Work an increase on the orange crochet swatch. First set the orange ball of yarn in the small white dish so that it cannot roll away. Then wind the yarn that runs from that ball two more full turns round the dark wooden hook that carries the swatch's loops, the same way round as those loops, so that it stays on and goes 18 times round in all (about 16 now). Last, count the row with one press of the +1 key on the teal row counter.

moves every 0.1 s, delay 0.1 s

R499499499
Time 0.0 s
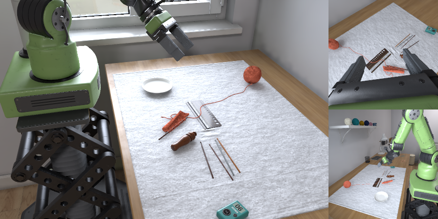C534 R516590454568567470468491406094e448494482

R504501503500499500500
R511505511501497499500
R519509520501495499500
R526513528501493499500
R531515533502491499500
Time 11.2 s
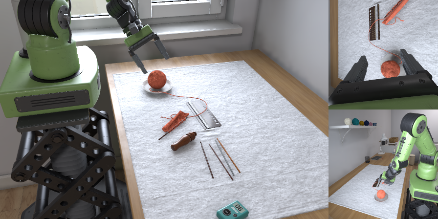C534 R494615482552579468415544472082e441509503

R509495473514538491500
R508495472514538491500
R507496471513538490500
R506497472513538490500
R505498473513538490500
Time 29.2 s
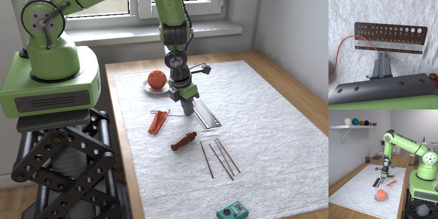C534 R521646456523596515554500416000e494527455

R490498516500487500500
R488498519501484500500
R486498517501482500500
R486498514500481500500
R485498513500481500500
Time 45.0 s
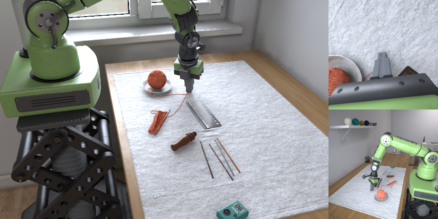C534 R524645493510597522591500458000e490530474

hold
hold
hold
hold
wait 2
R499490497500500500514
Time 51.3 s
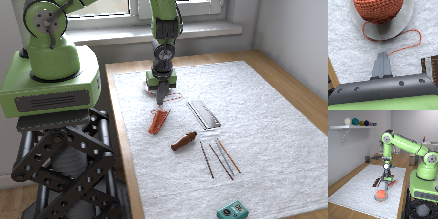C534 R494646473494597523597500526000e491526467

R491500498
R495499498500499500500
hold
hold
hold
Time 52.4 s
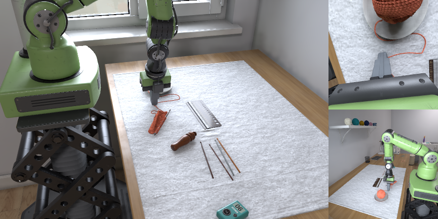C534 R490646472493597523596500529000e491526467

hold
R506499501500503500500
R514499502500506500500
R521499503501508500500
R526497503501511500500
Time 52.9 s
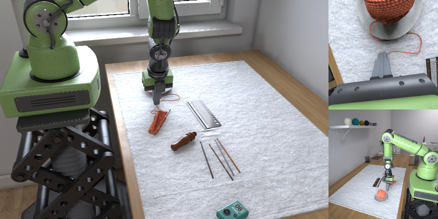C534 R494646473495597523597500523000e491526466

R526494501500515500500
R523489498500517500500
R514481494500517500500
R505475490500516500500
R499472486500515499500
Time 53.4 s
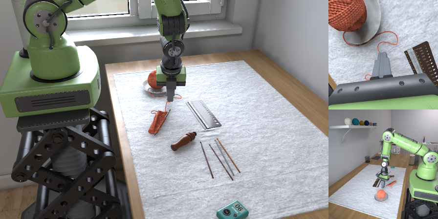C534 R505641473500597524600500498000e490523464

R496473483500514500500
R495476480500513500500
R497480477500513500500
R504487476500513500500
R512494477500513500500
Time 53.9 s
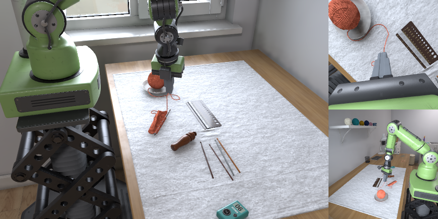C534 R504628462508597523595500470000e483510455

R519500479500512500500e506506491
R522505480500512500500e509511492
R521511482500510500500e513516492
R518516484500508500500
R515520485500506500500
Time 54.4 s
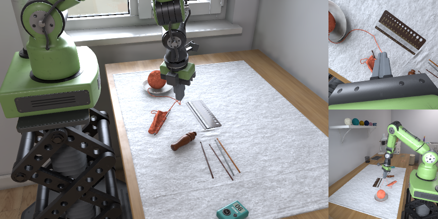C534 R515631452512597521587500451000e489516450

R513522486500505499500
R512520489500505499500
R509517491500504500500
R506512493500503500500
R504507495
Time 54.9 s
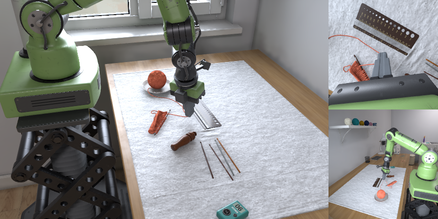C534 R521641446513597520583500444000e494525447

hold
hold
hold
hold
R497502505500498500500
R495505511500495500500
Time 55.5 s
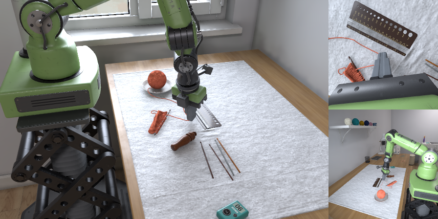C534 R522643445514597520582500443000e495527446

R493505519500491500500
R492504524500487500500
R491502527500484500500
R490500527500483500500
R488499524500482500500
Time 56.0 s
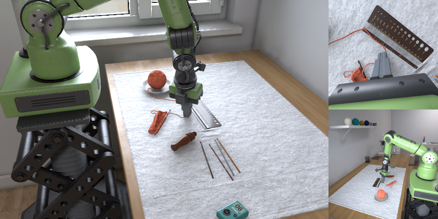C534 R519646455510597522591500459000e495528452

R486499521500482500500
R484499518501482500500e497500516
R482499517501481500500e496499516
R479499513500481500500
R475499510500482500500
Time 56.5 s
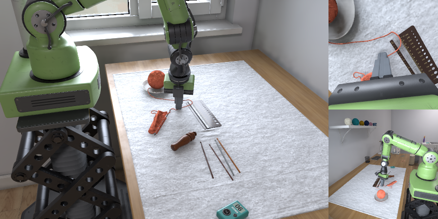C534 R511646467502597524600500492000e494528461

R472499506500483500500
R471499504500483500500
R473499501500486500500
R477499499501490500500
R483499498501494500500
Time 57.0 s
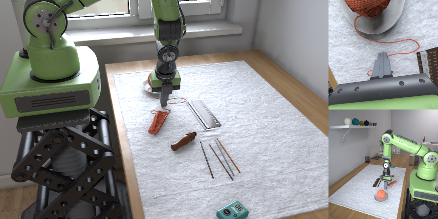C534 R498646470495597523597500523000e492527465

R490498498500497500500
R495498499
R498499499
hold
hold
R501493498500503500500
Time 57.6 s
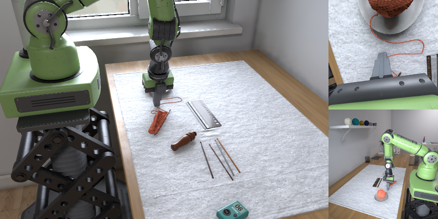C534 R493646470493597523596500528000e491526466

R502487496500507500500
R504481494500511500500
R506478492500514500500
R511478490500516500500
R514480488500517500500
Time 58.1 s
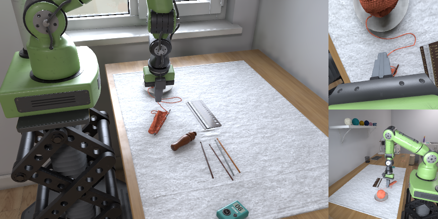C534 R495639468497597524599500514000e489520463

R515483486501518500500
R515487485501518500500
R514491483500518500500
R512495481500517500500
R510499478500517500500
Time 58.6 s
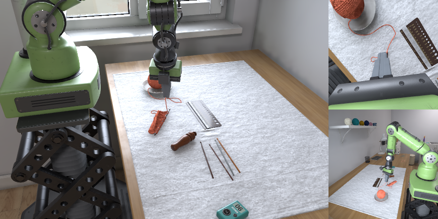C534 R503631460505597524598500478000e486513455

R508502477500516500500
R506503477500514500500
R504504480500511500500e506506492
R502503486500508500500
R501501492500505500500
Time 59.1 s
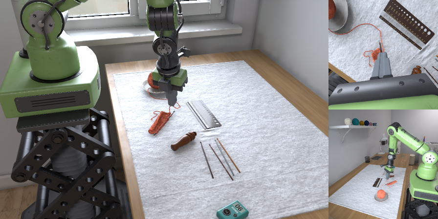C534 R507633449511597522589500454000e489516450

R500500495
hold
hold
hold
R502501496500502499500
R505504492500504499500
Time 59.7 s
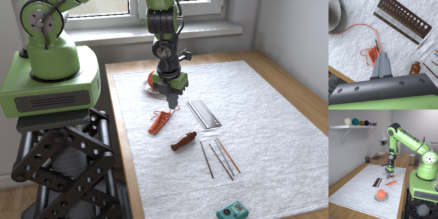C534 R507633447512597521587500451000e489516449

R508508490500506500500
R511512490500507500500
R512515491500507500500
R513516494500506500500
R512514498500505500500
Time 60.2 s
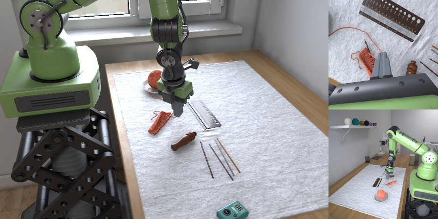C534 R513639442514597520581500441000e493524446

R510512500500504500500
R506508501500503499500
R504504501500502499500
hold
hold
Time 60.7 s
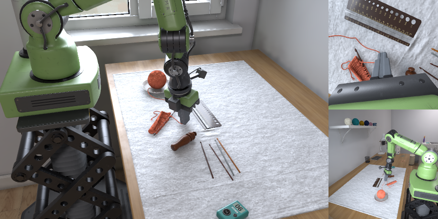C534 R517645442515597519578500437000e495528446

hold
R500500505500498500500
R501501511500495500500
R502501518500491500500
R502501522500488500500
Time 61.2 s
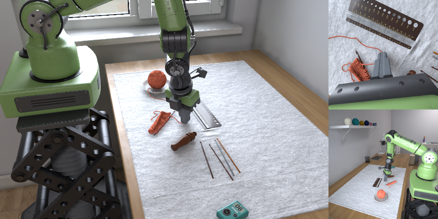C534 R518645446514597520581500441000e496528449

R500500524500486500500
R499499524500484500500
R496499523500483500500
R494499521500483500500
R491499518500483500500
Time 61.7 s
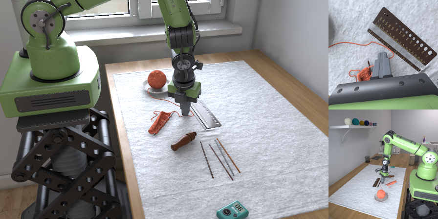C534 R518646457509597522593500463000e495529455

R488499517500482500500e497501515
R484499514500482500500e497501514
R481499511501482500500e497500511
R479498507501483500500e497498508
R477499504500483500500e497498507
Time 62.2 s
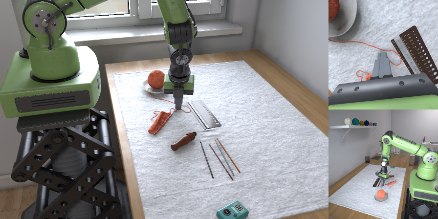C534 R510646466500597524600500498000e493529462

R478499502500485500500
R481499500500488500500
R486499498500491500500
R491499498500494500500
R495499498
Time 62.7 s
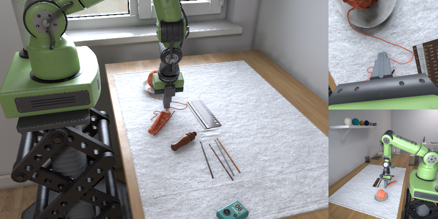C534 R501646467495597523598500521000e492528464

hold
hold
hold
R501494499500504500500
R502488498500509500500
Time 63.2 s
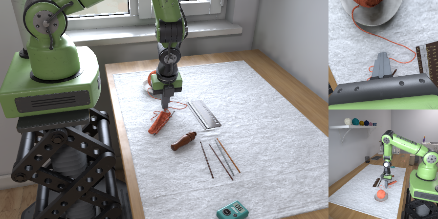C534 R500646467495597523598500522000e492528464

R504482496500513500500
R506479494500516500500
R508479490500518500500
R509481487500519500500
R509482484500520500500
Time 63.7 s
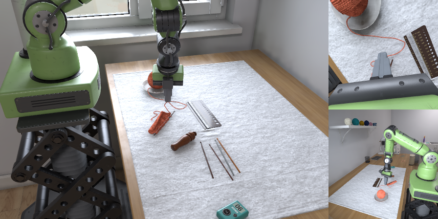C534 R504635463502597524600500490000e488518460

R509484482500519500500
R507489479500519500500
R505494475500519500500
R503499472500518500500
R502504472500515500500
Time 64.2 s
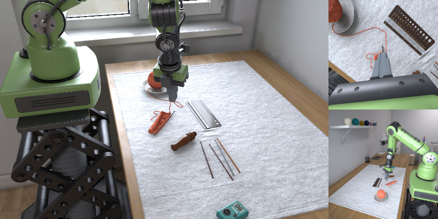C534 R507631451510597521590500457000e487514453

R504510474500512500500
R508515478500510499500e513518489
R512519485500508499500
R516520492500507500500
R518520500500506500500
